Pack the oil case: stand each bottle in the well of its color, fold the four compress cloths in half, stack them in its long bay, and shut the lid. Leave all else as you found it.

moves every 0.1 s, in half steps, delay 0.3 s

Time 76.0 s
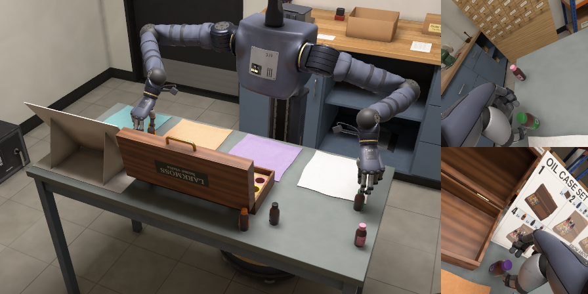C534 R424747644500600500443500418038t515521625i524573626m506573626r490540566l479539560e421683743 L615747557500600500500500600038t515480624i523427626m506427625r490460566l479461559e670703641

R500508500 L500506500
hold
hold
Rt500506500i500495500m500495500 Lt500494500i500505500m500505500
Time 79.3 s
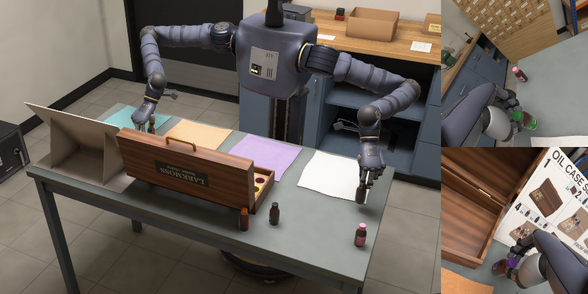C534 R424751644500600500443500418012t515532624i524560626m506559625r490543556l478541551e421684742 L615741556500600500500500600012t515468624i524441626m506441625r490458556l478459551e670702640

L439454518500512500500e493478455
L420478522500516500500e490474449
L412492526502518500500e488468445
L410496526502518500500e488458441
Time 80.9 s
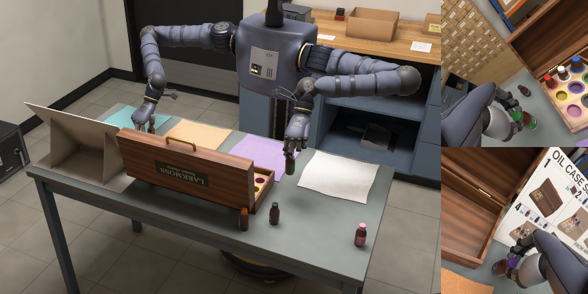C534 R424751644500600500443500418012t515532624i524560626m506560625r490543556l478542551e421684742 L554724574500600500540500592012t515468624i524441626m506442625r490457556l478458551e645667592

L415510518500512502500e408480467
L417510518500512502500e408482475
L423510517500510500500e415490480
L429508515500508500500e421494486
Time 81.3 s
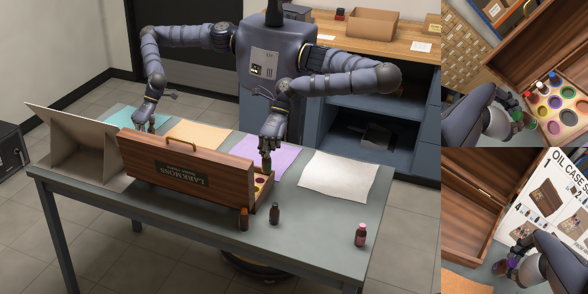C534 R424751644500600500443500418012t515532624i524560626m506560625r490543556l478542551e421684742 L534726578501600500549500587012t515468624i524441626m506442625r490457556l478458551e624660581

L435508511500508502500e432496491
L441508512500508502500e442498494
L449510510500506502500
L457514509500504500500
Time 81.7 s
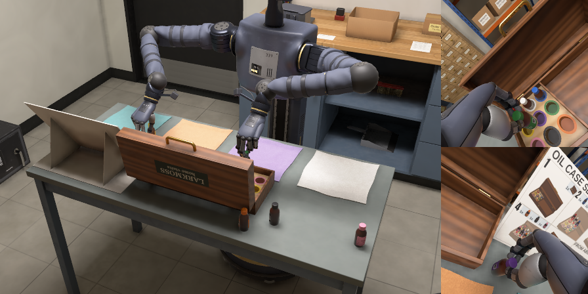C534 R423751644500600500443500418012t515532624i524560626m506560625r490543556l478542551e421684742 L517728582501600500555499583012t515468625i524441626m506441625r490457556l478458551e604657576

L472522506500504500500
L482526503
L492526501
L498522500
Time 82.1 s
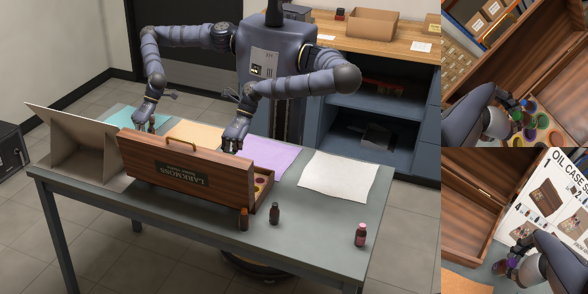C534 R424751644500600500443500418012t515532624i524560626m506560625r490543556l478542551e421684742 L505731584501600500559499581012t515468625i524441626m506441625r490457556l478458551e592658575

L502516500
L502510502
hold
Lt502482494i497513495
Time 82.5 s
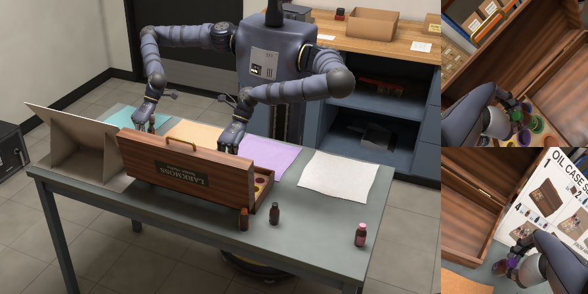C534 R424751644500600500443500418012t515532624i524560626m506560625r490543556l478542551e421684742 L503736584500600500560500580012t515468625i524441626m506441625r490457556l478458551e589661575

hold
hold
L500502500
L500506500
L500510502
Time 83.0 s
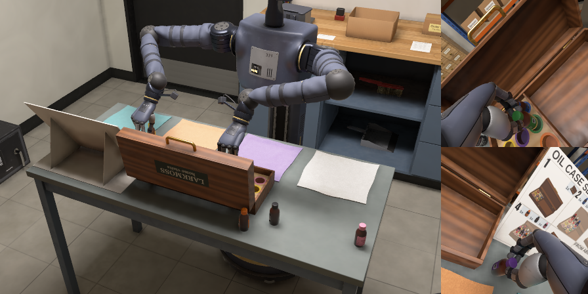C534 R424751644500600500443500418012t515532624i524560626m506560625r490543556l478542551e421684742 L503737584500600500560500580012t514468625i523441626m506441625r490457556l478458551e589662575

L498514502e494502500
L498516502e492504499
L500516500e494508500
L502520500e498510498
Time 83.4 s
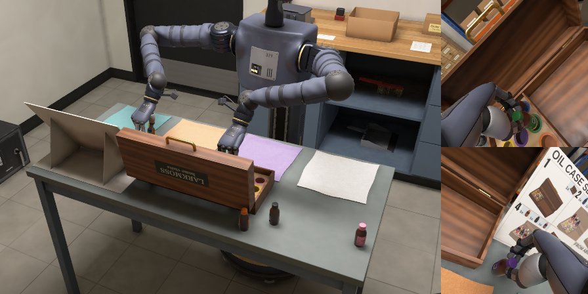C534 R424751644500600500443500418012t515532624i524560626m506560625r490543556l478542551e421684742 L503739585500600500560500580012t514468625i523441626m506441625r490457556l478458551e588663574

L502520500
L500518500
L500516500
L500514500
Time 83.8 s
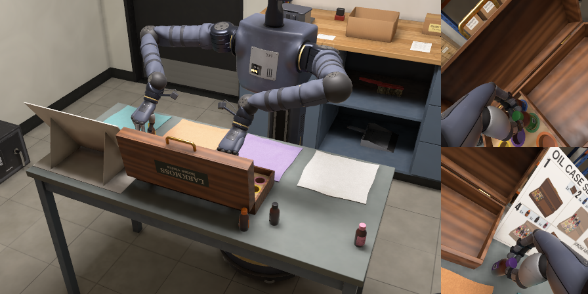C534 R424751644500600500443500418012t515532624i524560626m506560625r490543556l478542551e421684742 L503743585500600500560500580012t514468625i523441626m506441625r490457556l478458551e587664574

L500512500
L500508500
L500504500
hold
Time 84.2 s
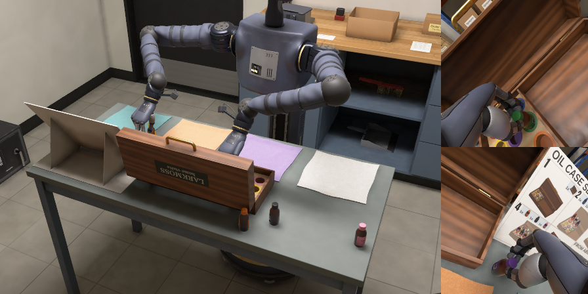C534 R424751644500600500443500418012t515532624i524560626m506560625r490543556l478542551e421684742 L503747585500600500560500580012t514468625i523441626m506441625r490457556l478458551e586667574

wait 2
Lt501491498i499507498m500503499
Lt499500500i500501500m500501500
Lt500501500i500498500m500498500
Lt500502500i500497500m500497500
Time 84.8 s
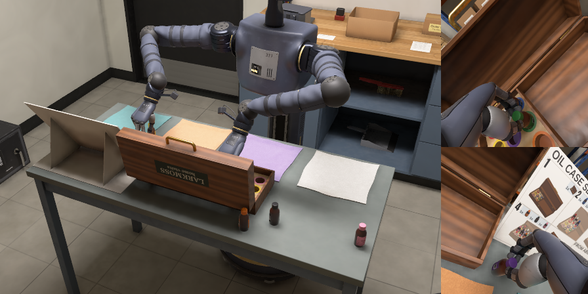C534 R424751644500600500443500418012t515532624i524560626m506560625r490543556l478542551e421684742 L503748585500600500560500580012t514468625i523441626m506441625r490457556l478458551e586668574

Lt500503500i499496500m500496500
Lt501507499i500491499m500492499r500501502l500500502
Lt501506499m500492499r501504503l500501504
Lt501503500r500501505l500501503
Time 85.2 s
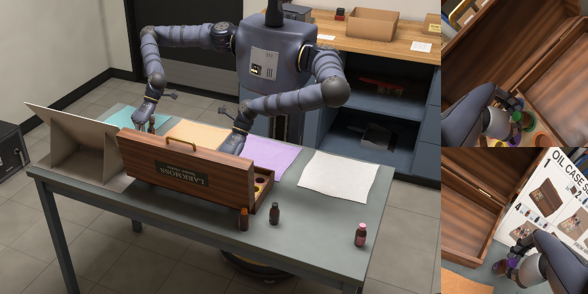C534 R424751644500600500443500418012t515532624i524560626m506560625r490543556l478542551e421684742 L503748585500600500560500580016t514470625i524439626m506439626r490457556l478458551e586668574

Lt500501500i500499500r500501503l501502505
Lr500499505
Lr500501505l500500503
Ll500500502
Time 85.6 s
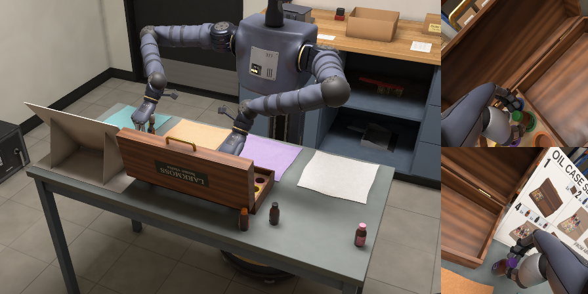C534 R424751644500600500443500418012t515532624i524560626m506560625r490543556l478542551e421684742 L503748585500600500560500580031t515476624i524430625m506431625r490460559l478459554e586667574

Lr500500502
Lr500500501
Lr500500501l501500501
R500498500 L500496500
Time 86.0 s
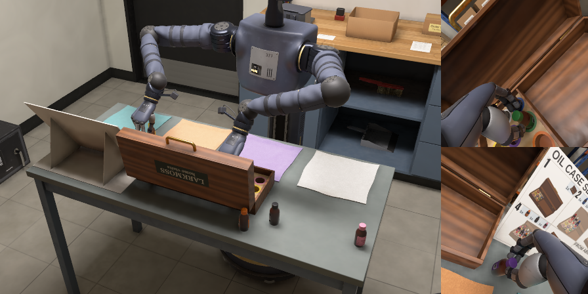C534 R424751644500600500443500418012t515532624i524560626m506560625r490543556l478542551e421684742 L503748585500600500560500580031t515476624i523431625m506430625r490460565l478460559e586667574

R500492500 L500490500
R500484500 L500480500
R500478500 L500468500
R502470500 L504456498e514470503
R502460500 L510448497500502500500e522462506
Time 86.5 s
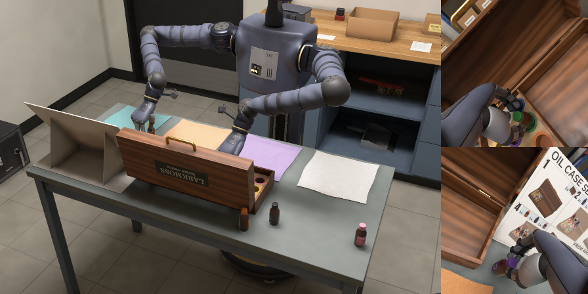C534 R423750644500600500443500418012t515532624i524560626m506560625r490543556l478542551e421684742 L503746585500600500560500580031t515476624i523431625m506430625r490460566l479461560e586667574

R500450500 L527450488500504502500
R500442502t499517494m500493496 L552462474502506502500
R506434498e498476502 L573476461502508502500
R515428491 L581488458502510502500
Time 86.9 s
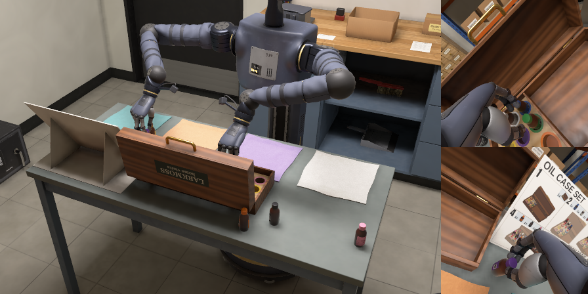C534 R424743644500600500443500418012t515532624i524560626m506560625r490543556l478542551e421683743 L504737584500600500561500579031t515476624i523431625m506430625r490460566l479461560e589661575

R531438482500498500500 L583494458504510502500
R552458472500496500500 L581494456504508502500e608512532
R569478461500496500500 L579496456502508502500t500503500i500497500m501497501
R575492455502496500500t502516495m499491497 L579494458502510502500
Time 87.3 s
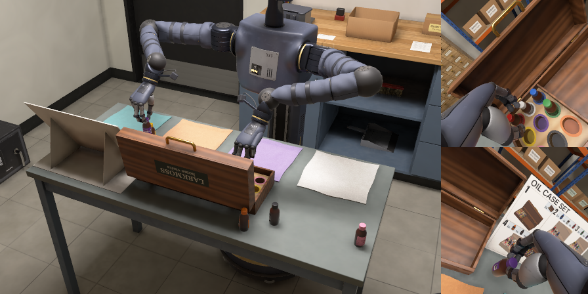C534 R425728643500600500443500418013t513533624i524560626m507560625r490543556l478542551e421678743 L519732576498600501566500575031t515476624i523431625m506430625r490460566l479461560e610660577

R577498455502496500500 L581496456504510502500t500502500
R579498456500494500500 L582496452504510502500
R577500457 L576496447504514502500
R575500457500496500500 L564498440506522502500
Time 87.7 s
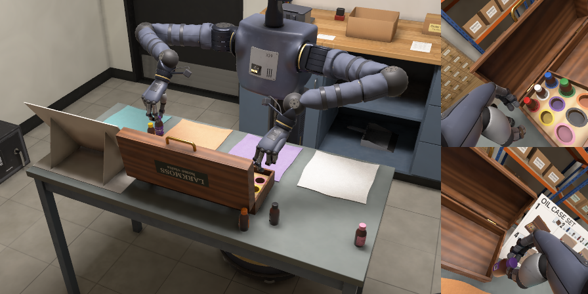C534 R440724635500600500445500416013t514533624i524559626m506560625r490543556l478542551e419677731 L537731567496600504571500571035t515479624i523428625m507428626r490460566l479461560e633665585

R577500457500496500500 L549502433508528503500
R577500455500496500500 L531504430510530503500
R575500455500496500500e518492411 L515506433510532503500
R575500457500496498500e526490412 L500506438508532505500
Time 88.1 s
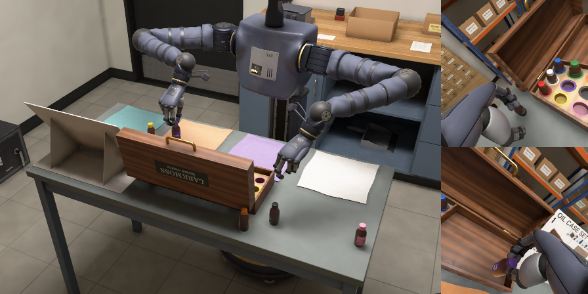C534 R457724626500600500448500415012t514532624i524559626m506560626r490543556l478542551e418677712 L552730555495599509579499561036t515479624i523428625m507427626r490460566l479461560e648671594

R577500457500494498500 L492508441508532505500
R577500457 L488508445510532503500
R577498457498496500500 L484506447510530503500
R577500457498496500500 L483506451508528503500
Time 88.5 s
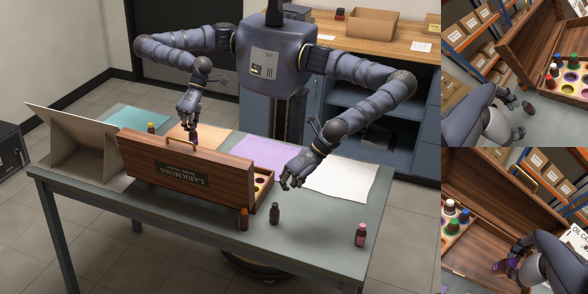C534 R474724616500600500451501413012t514532624i524559626m506560626r490543556l478542551e423676692 L555732541495598517591498541036t515479624i523428625m507427626r490460566l479461560e643670590

R577500457500494500500 L485506455506524502500
R575498457 L487506461506522502500
R575498457500496500500t503517494i498490496 L488506465506520502500
R573500457498496500500 L490504469504516502500
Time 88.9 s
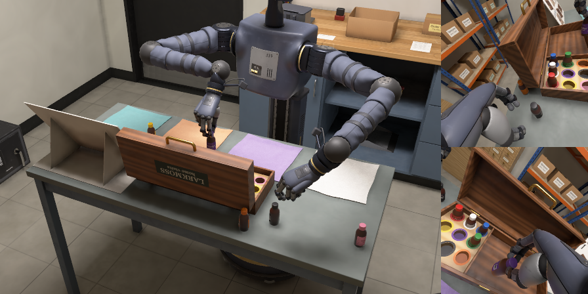C534 R491724607500600500454500411012t514532624i524559626m506560626r490543556l478542551e432676674 L551733530497597525598498520036t515479624i523428625m507427626r490460566l479461560e628672581

R565504455498496500500 L492502475504514502500
R556508452 L493502481504512500500
R540514449500498500500 L493502487502508500500
R524518448 L495502492500506500500
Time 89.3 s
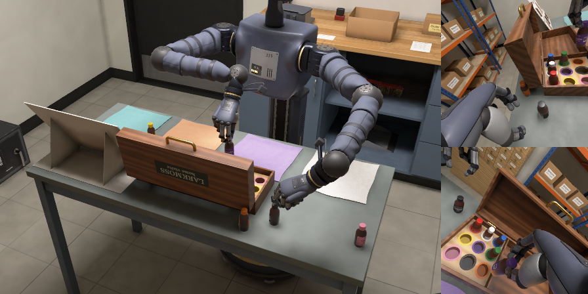C534 R507725597500600500456500410012t515532624i524559625m506560625r490543556l478542551e444676660 L549734523498596529600500506036t515479624i523428625m507427626r490460566l479461560e613676575

R512520451 L498500494
R505522456
R500526466
R500528478
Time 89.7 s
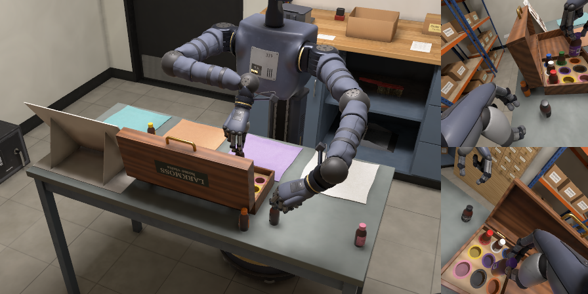C534 R514728586500600501457501410012t515532624i524559625m506559625r490543556l478542551e455677651 L548734520500595530600500500036t515479624i523428625m507427626r490460566l479461560e603679574

R499526488t501517495m500493497
R498522494
R500518498
R502514502 L500500502502500500500
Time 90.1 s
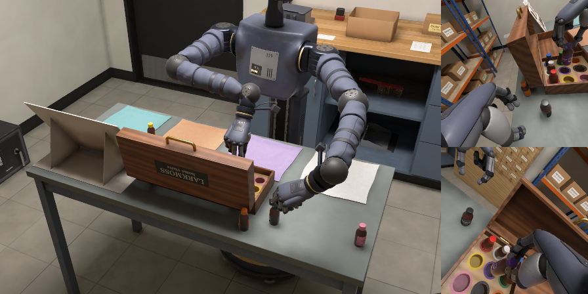C534 R515734579500600501457500410012t515532624i524559625m506559625r490543556l478542551e459680649 L548734520500595530600500500036t515479624i523428625m507427626r490460566l479461560e602679573

R500508502
hold
hold
hold
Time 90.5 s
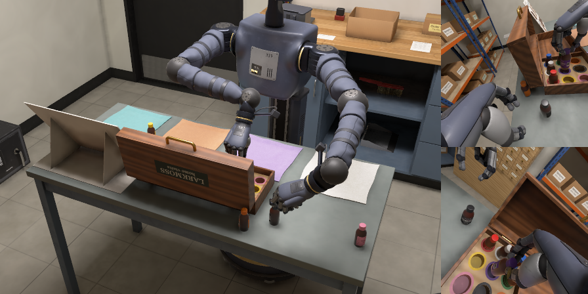C534 R515737579500600500457500410012t515532624i524559625m506559625r490543556l478542551e459682649 L548734520500595531600500500036t515479624i523428625m507427626r490460566l479461560e601679573

R502500500
R502504500
R502510502
R502514502e502516500
R502516502
R502518500
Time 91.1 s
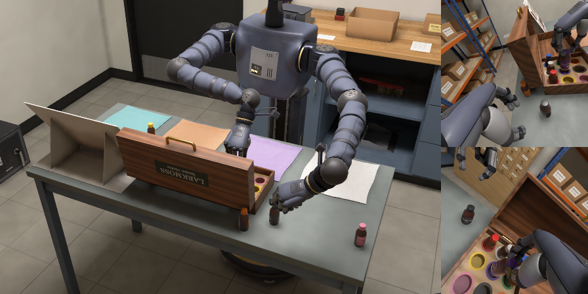C534 R515738579500600500457500410012t515532624i524559625m506559625r490543556l478542551e459682648 L548734520500595531600500500036t515479624i523428625m507427626r490460566l479461560e601679573

R500520500
R500520500
R500518500e498518504
R500516502t500517495i499491497e500526504
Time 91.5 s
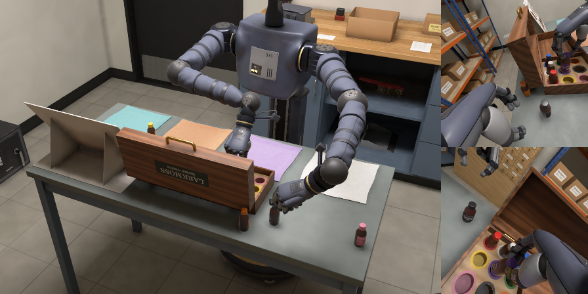C534 R515742579500600500457500410012t515532624i524559625m506559625r490543556l478542551e460685649 L548734520500595531600500500036t515479624i523428625m507427626r490460566l479461560e601679573

R500514502e500524504 L500498500
R500512500e500520504
R500508500e502516502
hold
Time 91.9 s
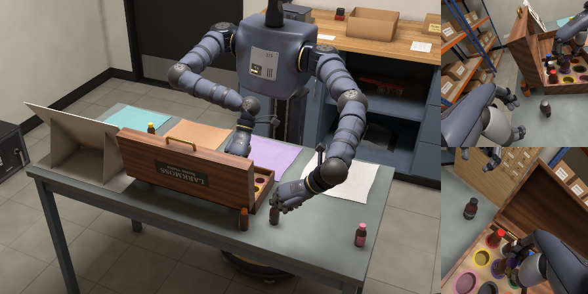C534 R515746579500600500457500410012t515532625i524559625m506559625r490543556l478542551e460689649 L548734520500595531600500500036t515479624i523428625m507427626r490460566l479461560e601679573

R500500500
hold
hold
R500500502t501513496i498493498m500494497
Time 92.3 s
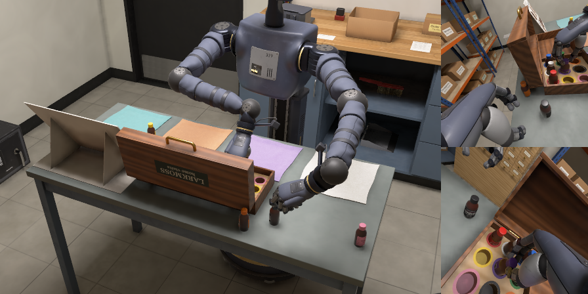C534 R515748579500600500457500410012t515532625i524559625m506560625r490543556l478542551e460692649 L548734520500595531600500500036t515479624i523428625m507427626r490460566l479461560e601679573

Rt500504499i499498499m500498499
Rt500499500i500501500m500501500
Rt500498500i500502500m500502500
Rt500497500i500503500m500503500
Rt500496500i500504500m500504500
Rt500493500i500508500m500507500r500498504l501498503
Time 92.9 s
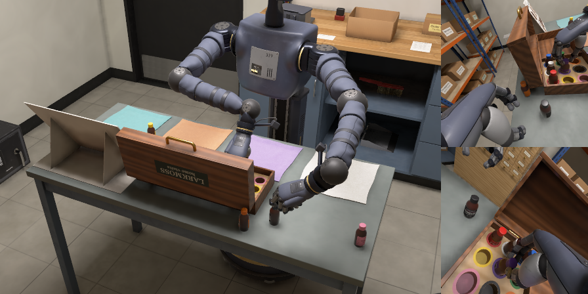C534 R515748579500600500457500410014t515531625i524560626m506561626r490543556l478542551e460692649 L548734520500595531600500500036t515479624i523428625m507427626r490460566l479461560e601679573

Rt500495500i500506500r500499504l500499503
Rr500498507l501498506
Rt501500500r500500504l500499504
Rr500500504
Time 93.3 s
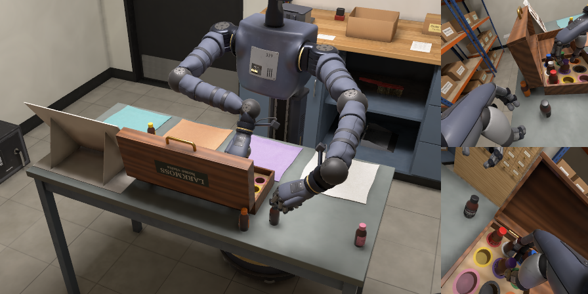C534 R515748579500600500457500410024t514527625i524565626m506565626r490543556l478542551e460692649 L548734520500595531600500500036t515479624i523428625m507427626r490460566l479461560e601679573

Rr500500502l500500502
Rr500500502
Rl501500502
Rr500499501
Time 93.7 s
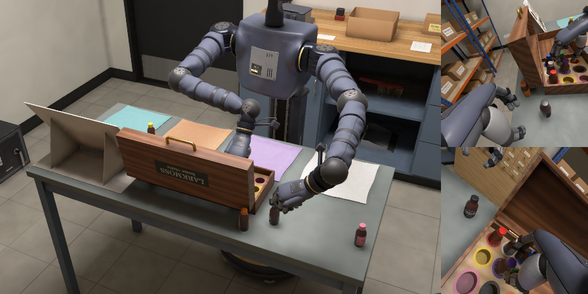C534 R515748579500600500457500410030t515524625i524569626m506569626r490541563l478539557e460692649 L548734520500595531600500500036t515479624i523428625m507427626r490460566l479461560e601679573

Rr500499501
hold
Rr500500501
R500492500
R500484500
R500472500500498500500
R500462502t500497500i499503500m500503500
R494450506t500496500i499504500m500504500
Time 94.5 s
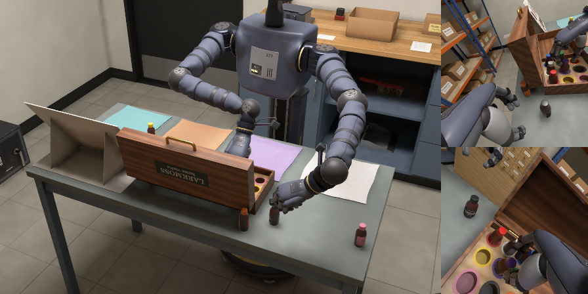C534 R515747579500600500457500410030t515524625i524569626m506569626r490540566l479539559e460692649 L548734520500595531600500500036t515479624i523428625m507427626r490460566l479461560e601679573

R485444515500502500500
R464456533500504500500i500502500
R444474552500506500500
R429488563500506500500
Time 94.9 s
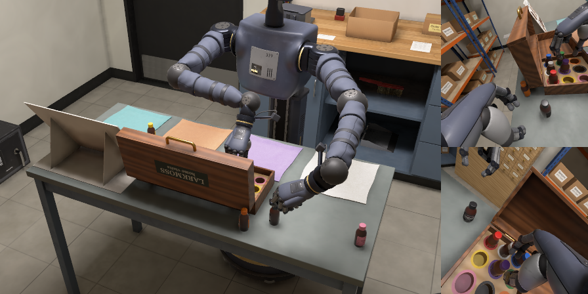C534 R515739579500600500458500409034t515522625i523571626m506571626r490541566l479539559e459688649 L548734520500595531600500500036t515479624i523428625m507427626r490460566l479461560e601679573

R425494567500506500500e429506561
R425498567500508500500e433506565
R427498567502508500500
R427498569502508500500
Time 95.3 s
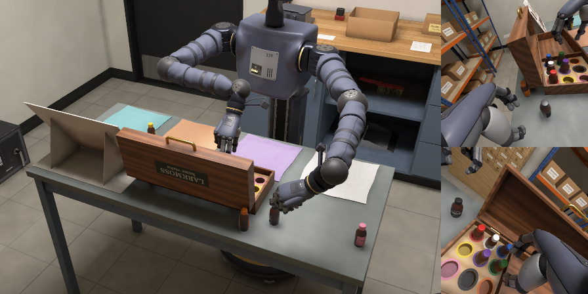C534 R504733589500600499455499411038t515520625i523573626m506573626r490541566l479539559e447684657 L548734520500595531600500500036t515479624i523428625m507427626r490460566l479461560e601679573

R427498569502508500500
R427496567502508500500
R427496567500506500500
R427498567500506500500
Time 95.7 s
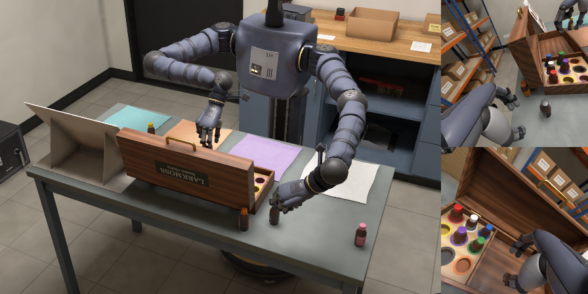C534 R488732604500600499450499414038t515520625i523573626m506573626r490541566l479539559e433684672 L548734520500595531600500500036t515479624i523428625m507427626r490460566l479461560e601679573

R427498569502508500500
R429498569502508500500
R429500569500508500500
R429502571500508500500
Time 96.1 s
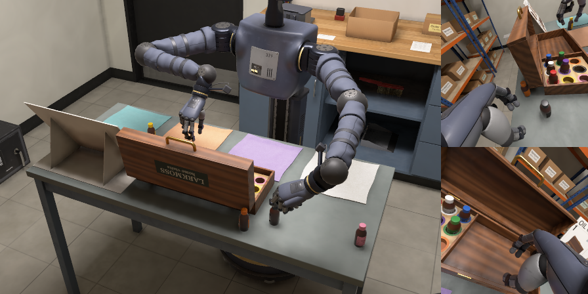C534 R472731618500600499445499416038t515520625i523573626m506573626r490541566l479539559e423683692 L548734520500595531600500500036t515479624i523428625m507427626r490460566l479461560e601679573

R429502571502508500500
R431504571502508500500
R433506571500508500500
R435506572500508500500
